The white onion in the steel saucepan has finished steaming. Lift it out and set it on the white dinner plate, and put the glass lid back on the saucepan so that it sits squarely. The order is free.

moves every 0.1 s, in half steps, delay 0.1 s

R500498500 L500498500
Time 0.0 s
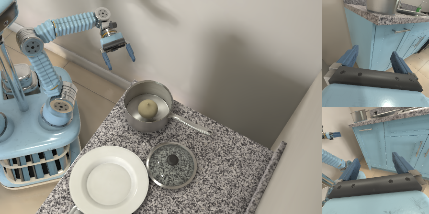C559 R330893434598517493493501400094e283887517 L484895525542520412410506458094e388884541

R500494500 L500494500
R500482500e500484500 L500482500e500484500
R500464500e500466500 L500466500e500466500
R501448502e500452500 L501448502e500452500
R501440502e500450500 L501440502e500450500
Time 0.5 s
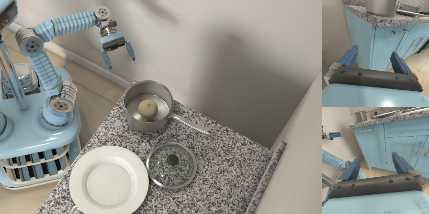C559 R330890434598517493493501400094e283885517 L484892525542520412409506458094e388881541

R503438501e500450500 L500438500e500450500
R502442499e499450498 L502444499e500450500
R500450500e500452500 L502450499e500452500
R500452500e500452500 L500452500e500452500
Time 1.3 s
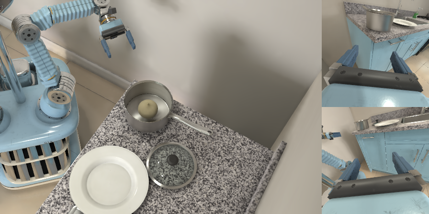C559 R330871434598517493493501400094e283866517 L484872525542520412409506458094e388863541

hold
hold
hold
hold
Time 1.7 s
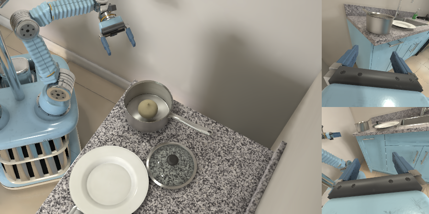C559 R330867434598517493493501400094e283861517 L484869525542520412409506458094e388857541

hold
L510478490504506502500
L520456475506514506500
L531430459510520510500
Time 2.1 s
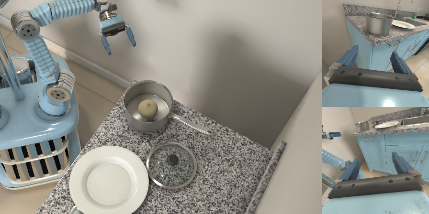C559 R330867434598517493493501400094e283861517 L484868525542520411409506459094e389857541

L536418451513524511500
L542414441515526510500
L548420435514528508500
L555430427513528506500
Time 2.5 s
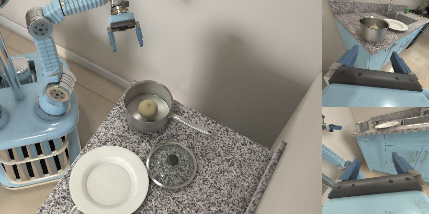C559 R330867434598517493493501400094e283861517 L491853514524532408403502475094e402854542

L559440422515528505500
L561452414515526503500
L560462408514524501500
L550472399513520499500
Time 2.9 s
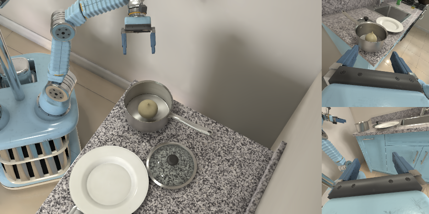C559 R330867434598517493493501400094e283861517 L502843499507542410400501493094e426854540

L540484394515516498500
L521496388515508498500
L505506389515504498500
R498498501 L494510402512500497500
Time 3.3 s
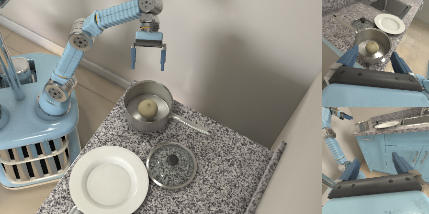C559 R330867434598517493493501400094e283861517 L509841482499551414400501502094e445858533

L492510419511498498500
L494506450506498499500
L497502474
L498500492
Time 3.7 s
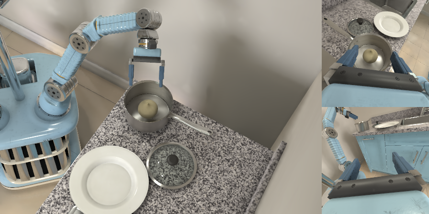C559 R330867434598517493493501400094e283861517 L508843465500558418400502502094e447858530

hold
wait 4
L499496503
L498494504
hold
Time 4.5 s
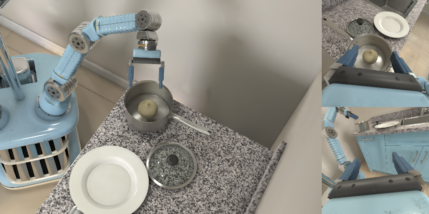C559 R330867434598517493493501400094e283861517 L508843465500557418400502502094e447858530

hold
hold
L502506496509494499496
L505518493518490499500
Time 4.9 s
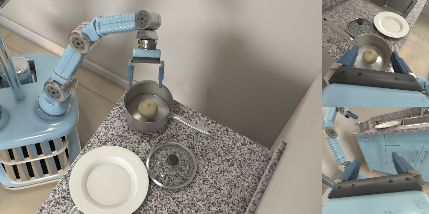C559 R330867434598517493493501400094e283861517 L508843465500557418400502502093e447858530

L506530487528486500500
L508538486532482500500
L510542485536480502500
L508542486536478502500
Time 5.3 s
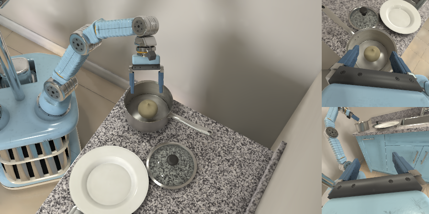C559 R330867434598517493493501400094e283861517 L509849462507571430400502492090e448859527

L508546486537478504500
L506548487536480507500
L506556487536480509500
L506560490533480509500
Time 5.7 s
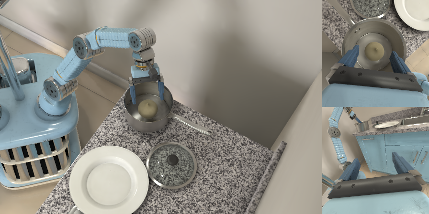C559 R330867434598517493493501400094e283861517 L511859459512586450402502479090e452860522

L501560495527482507500
L502554499522486506500
L501544502515490505500
L501532502511494503500
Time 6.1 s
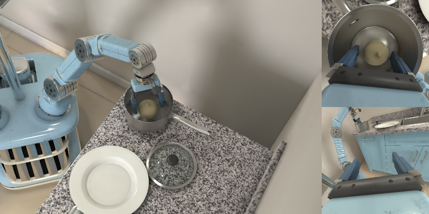C559 R330867434598517493493501400094e283861517 L512870458513594467405502469090e453861519

L499516503505496501500
hold
hold
hold
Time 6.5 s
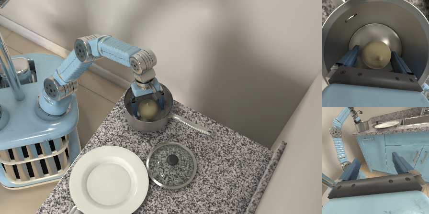C559 R330867434598517493493501400094e283861517 L512874458512595471406502467090e453861519

L498496501500500500497
hold
L498496501500500500497
hold
L498496501500500500497
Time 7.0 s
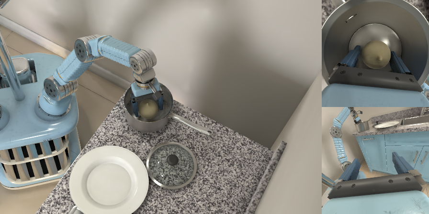C559 R330867434598517493493501400094e283861517 L512874458512595471406502467084e453861519

hold
L499498503500500500497
hold
L499496503500500500497
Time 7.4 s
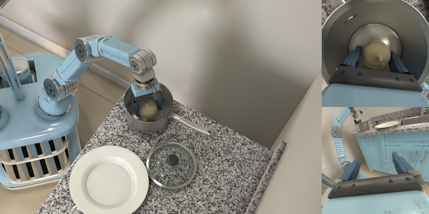C559 R330867434598517493493501400094e283861517 L511874458512595471406502467078e453861519

hold
L500496500500500500497
hold
hold
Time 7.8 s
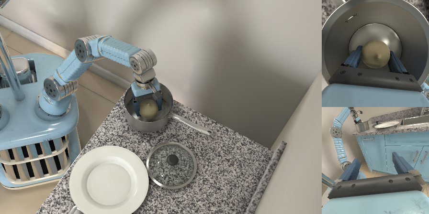C559 R330867434598517493493501400094e283861517 L512874458512595471406502467074e453861518

hold
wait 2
L503470501492500498500
L503440498484498493500
L500408493474498487500
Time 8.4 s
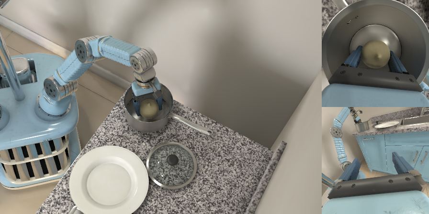C559 R330867434598517493493501400094e283861517 L512871458513594469406502466074e454861518

L495394484468496484500
L488394475463498484500
L479402468460498484500
L471414459459500482500
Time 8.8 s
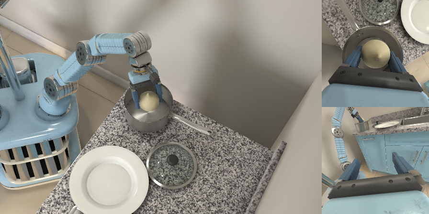C559 R330867434598517493493501400094e283861517 L511855455521586453407503464074e454862515

L466424453459502482500
L459450434462512483500
L455476415467520487500
L456512401474528492500
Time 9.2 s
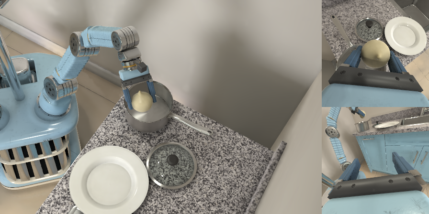C559 R330867434598517493493501400094e283861517 L505841444528567431406505467074e448858522

L457538393481532495500
L458558392487534498500
L458562395492534498500
L456560396496530500500
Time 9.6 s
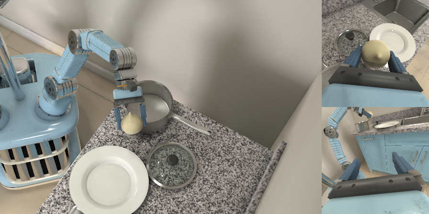C559 R330867434598517493493501400094e283861517 L497848424515557419401505486074e446858524

L451554396497524499500
L448546394500516500500
L444538396
L449526407503504501500e520520440
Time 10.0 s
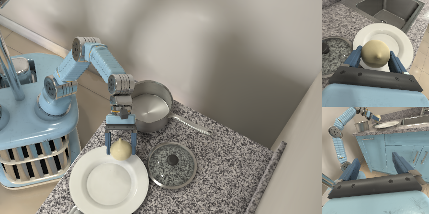C559 R330867434598517493493501400094e283861517 L489857406504557418400506499074e450860516

L457518430503500501500
L475510457
L484502477
L494498494500500500500
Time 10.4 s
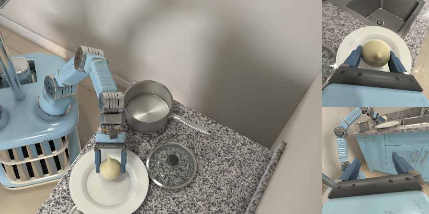C559 R330867434598517493493501400094e283861517 L481862391503558419400505500074e453863506

hold
hold
L501496502
hold
hold
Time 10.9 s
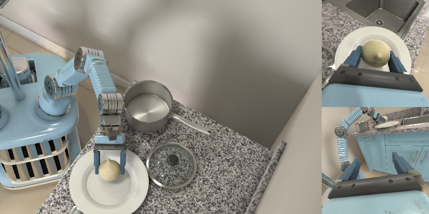C559 R330867434598517493493501400094e283861517 L481863390503558419400505500074e453863505

L496518498502500499500
L496540493503498501500
L496548493
L499534498503498501500
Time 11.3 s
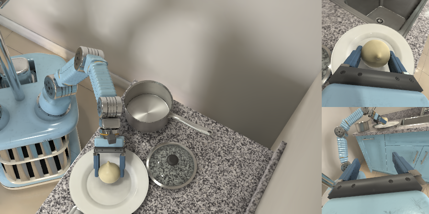C559 R330867434598517493493501400094e283861517 L480868389503559420400505500074e453863506

L499514503502498499500
hold
hold
L499498503500500500520
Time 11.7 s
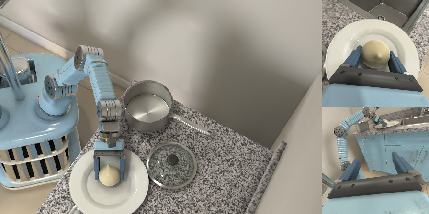C559 R330867434598517493493501400094e283861517 L480871389504560420400505499074e453862507

hold
hold
hold
hold
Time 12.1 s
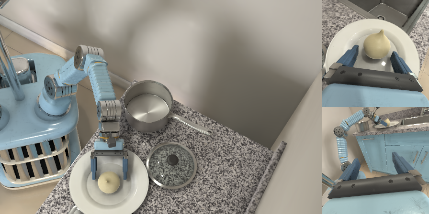C559 R330867434598517493493501400094e283861517 L480871389504560420400505499094e453862507

hold
L499492503
L499472505
L498446508497500499500
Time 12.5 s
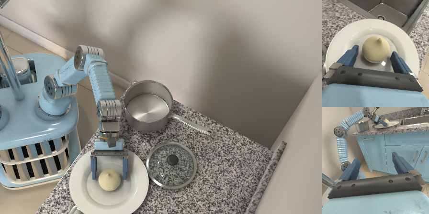C559 R330867434598517493493501400094e283861517 L480871389504560420400505499094e453862507

L499416503493496500500
L502402492488492500500
L512416465484482500500
L526442445484472500500
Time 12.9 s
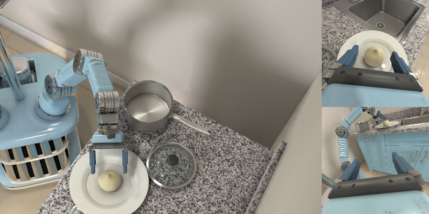C559 R330867434598517493493501400094e283861517 L480856389507556418400505495094e452863503

L539468456487468501500e482514441
L548478484491468501500e470500464
L558482513493468500500e464486486
L565480529496468500500e462486490
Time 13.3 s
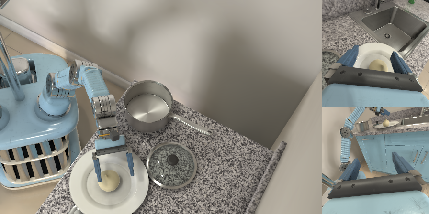C559 R330867434598517493493501400094e283862517 L487851382521551417402504478094e449866492

L574484540498466501500e465490488
L584484553500464500500e468496481
L593488561501460502500e475500477
L599492567501458502500e485510470
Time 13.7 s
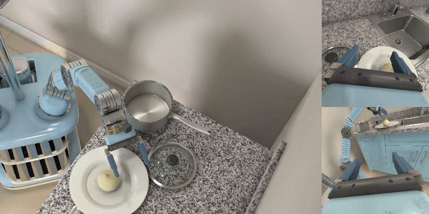C559 R330867434598517493493501400094e283861517 L499848388537550422409502458094e442864490

L602496568501458502500e497518463
L602508564502460503500e511528459
L601520559502464503500e526532457
L588528548503472505500e531534466
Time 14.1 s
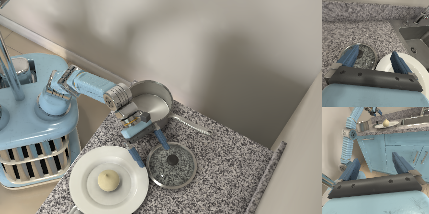C559 R330867434598517493493501400094e283862517 L520848401557552436425500434094e441866484

L569528536502480503500e531530473
L543518522501488502500e522520482
L523508512501492502500e511512491
L507500505e505504497
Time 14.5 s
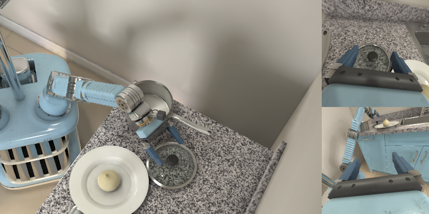C559 R330867434598517493493501400094e283862517 L531853407562554443433500426094e446872479

Le502500499
hold
hold
L505514497499502498472
L511532491499504498500
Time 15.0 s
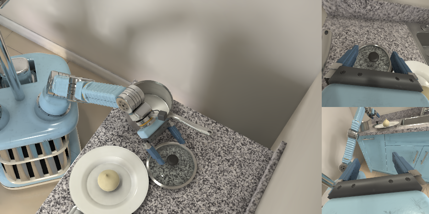C559 R330867434598517493493501400094e283861517 L532854407563554445434500425094e447872478

L515548487500506500500
L514552488
L511546491500504500500
L504534495
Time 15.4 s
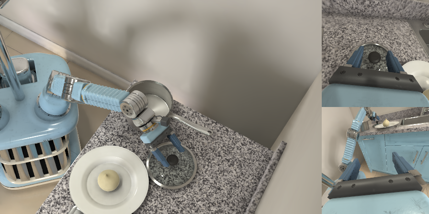C559 R330867434598517493493501400094e283861517 L535862405562554443432500427066e442871477

L503516501
hold
hold
hold
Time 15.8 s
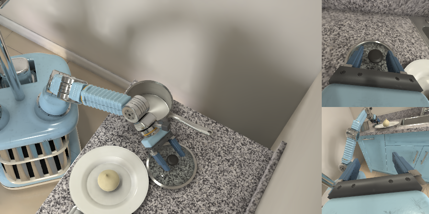C559 R330867434598517493493501400094e283861517 L536867404561554442431500427066e439870477

L498498501500500500460
L498498501500500500460
L498498501500500500460
L501496502500500500460
L501496502500500500490
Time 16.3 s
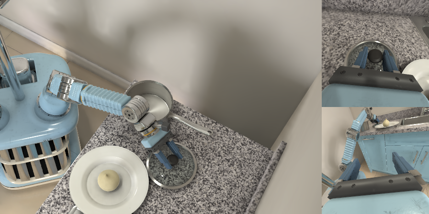C559 R330867434598517493493501400094e283861517 L536867404561554442431500427041e439870476

L501496502500500500490
L499496503500500500490
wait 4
L492478509499502498500
L481458518499506498500
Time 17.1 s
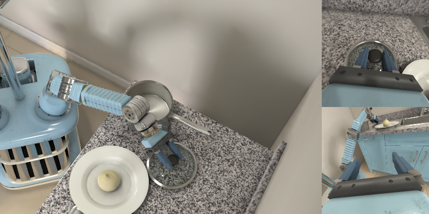C559 R330867434598517493493501400094e283861517 L536867404561554442431500427040e440870476

L469430530500510500500
L463412535500514500500
L457404541500516500500
L455404547499520498500
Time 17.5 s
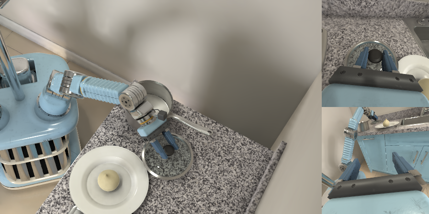C559 R330867434598517493493501400094e283861517 L530854409557554438426500432040e441868481

L454412559499524498500
L455422574499528498500e529488555
L456442592498532501500
L459464605500534500500
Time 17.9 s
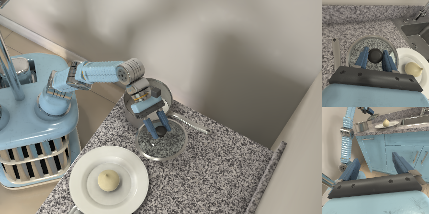C559 R330867434598517493493501400094e283861517 L522839420547553430417501445040e447865490

L463488612501536502500
L468504611503536501500
L471514609503536501500
L474518603501532502500e486484584
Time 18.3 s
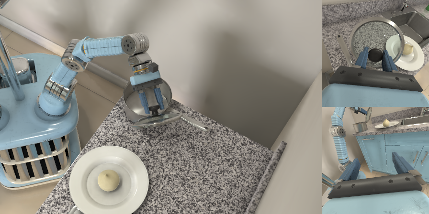C559 R330867434598517493493501400094e283861517 L516837437532553422407500462040e442858507

L477512587501524502500
L481502567500514500500
L484494537
L491492517
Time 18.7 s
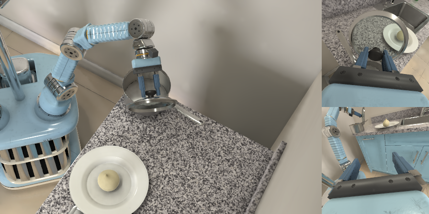C559 R330867434598517493493501400094e283861517 L513840454518554418402500478040e440856519

hold
hold
L498494501500500500500
hold
hold
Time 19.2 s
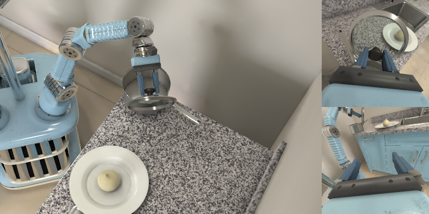C559 R330867434598517493493501400094e283861517 L512840456518554418402500479040e438855519

hold
hold
L502494480499496498500
L506494455499490498500
L508494430500484500500
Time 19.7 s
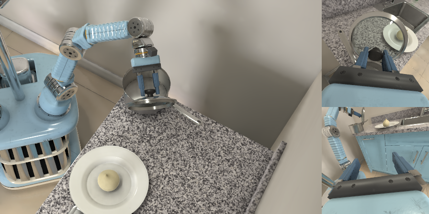C559 R330867434598517493493501400094e283861517 L512840455519554418402500478040e439855519

L510492422498482501500
L511492420498480501500
L515496418497478499500
L517506418497472499500
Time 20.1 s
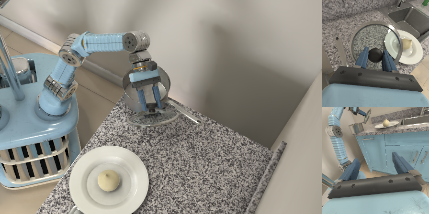C559 R330867434598517493493501400094e283861517 L514840439528554421406500466040e440856512

L523520424497468499500
L528534444500462500500
L532546463500460500500
L530548480500462500500
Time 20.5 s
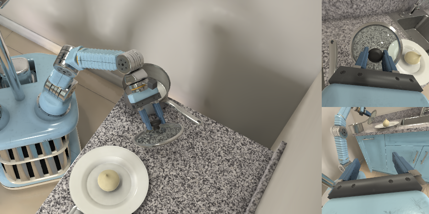C559 R330867434598517493493501400094e283861517 L519845426545554429415500447040e436858500

L523542489497466499500
L516526495499476498500
L506512499
L504502502500496500500
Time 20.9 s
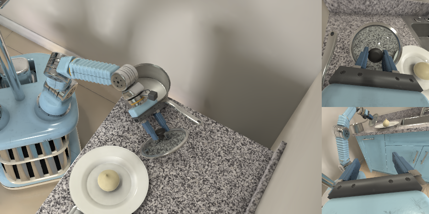C559 R330867434598517493493501400094e283861517 L523852423557554438426500432040e427858493

hold
hold
hold
hold
L509500492
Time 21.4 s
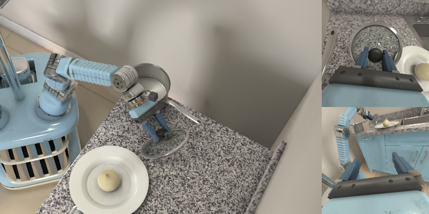C559 R330867434598517493493501400094e283861517 L523853423558554439427500431040e427859492

L519506482499498498500
L529512474
L528512472
L529510474
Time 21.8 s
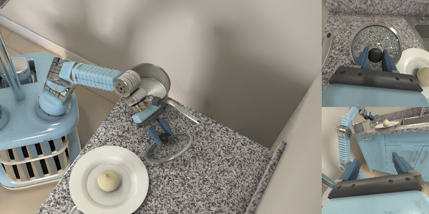C559 R330867434598517493493501400094e283861517 L526855420559554440428500431040e430860490

L530510471
L530512471
L528516472499498498500
L527520475
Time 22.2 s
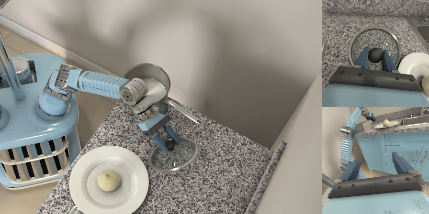C559 R330867434598517493493501400094e283861517 L533858414559554440428500430040e437864485

L525524476
L522526478
L518524483
L514520488
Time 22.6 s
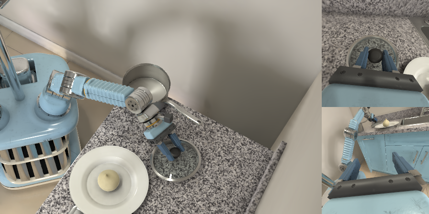C559 R330867434598517493493501400094e283861517 L537864409559554440429500430040e441868481

L509514492
hold
hold
L498496501498498501500
